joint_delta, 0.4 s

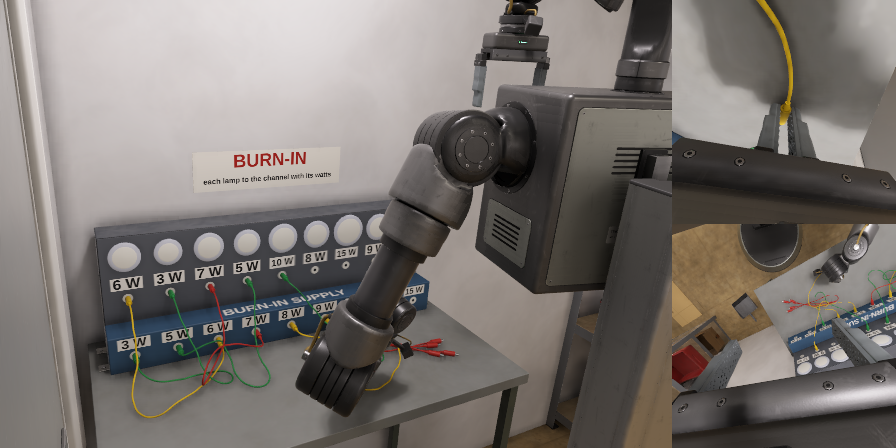R joints 154 -2 -98 103 -56 58 -150, 313 49 634, 0 0 -100, 0 100 0, 110. L joints -8 28 -26 111 -27 -99 132, 319 334 24, 11 42 -90, -97 26 0, 11. Torso joints 924. Base. Camera -603 600 712, 92 -23 -32, -23 -97 5

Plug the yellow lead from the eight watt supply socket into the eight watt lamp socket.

R499499498498500500498500 L540427612544465458262489 B500500500
